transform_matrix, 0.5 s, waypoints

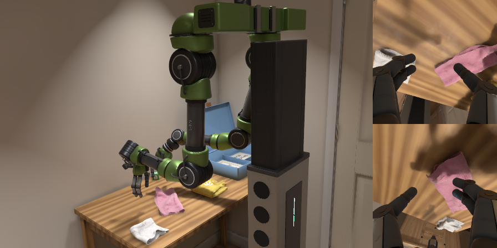R 583 -34 107, 4 26 -97, -83 -53 -17, 65, tips 0 -42 146, 12 40 147, -12 40 147. L 481 170 138, 7 -7 -100, 41 -91 9, 70, tips 0 44 146, 12 -43 147, -12 -43 147. Base. Camera -657 1030 782, 68 -70 -24, -73 -69 -5
right matrix: 0.553 -0.833 0.038 0.583 -0.810 -0.526 0.257 -0.034 -0.194 -0.173 -0.966 0.107; gripper: 0.065; thumb: 0.000 -0.042 0.146; index: 0.012 0.040 0.147; middle: -0.012 0.040 0.147
left matrix: 0.909 0.412 0.067 0.481 0.416 -0.906 -0.070 0.170 0.032 0.091 -0.995 0.138; gripper: 0.070; thumb: 0.000 0.044 0.146; index: 0.012 -0.043 0.147; middle: -0.012 -0.043 0.147
base: 0.000 0.000 0.000

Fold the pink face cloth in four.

right matrix: 0.371 -0.928 -0.005 0.575 -0.872 -0.351 0.341 -0.022 -0.318 -0.122 -0.940 0.072; gripper: 0.093; thumb: 0.000 -0.058 0.145; index: 0.012 0.057 0.147; middle: -0.012 0.057 0.147
left matrix: 0.909 0.412 0.067 0.481 0.416 -0.906 -0.070 0.170 0.031 0.092 -0.995 0.138
